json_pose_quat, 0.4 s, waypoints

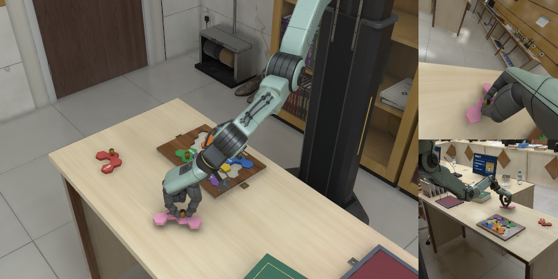R 780 164 47, 0 0 -100, 75 -66 0, 2, tips 19 40 148, 22 70 150, 8 52 82, -14 49 72. Camera 1252 882 940, -49 -62 -60, -78 63 -1
{"arm": {"position": [0.780, 0.164, 0.047], "rotation": [0.001, 0.911, 0.412, 0.000], "gripper": 0.002, "thumb": [0.019, 0.040, 0.148], "index": [0.022, 0.070, 0.150], "middle": [0.008, 0.052, 0.082], "ring": [-0.014, 0.049, 0.072]}}

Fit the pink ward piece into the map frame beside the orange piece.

{"arm": {"position": [0.749, 0.134, 0.070], "rotation": [0.002, 0.865, 0.502, 0.002], "gripper": 0.000, "thumb": [0.021, 0.052, 0.145], "index": [0.023, 0.059, 0.147], "middle": [0.008, 0.052, 0.077], "ring": [-0.014, 0.051, 0.069]}}
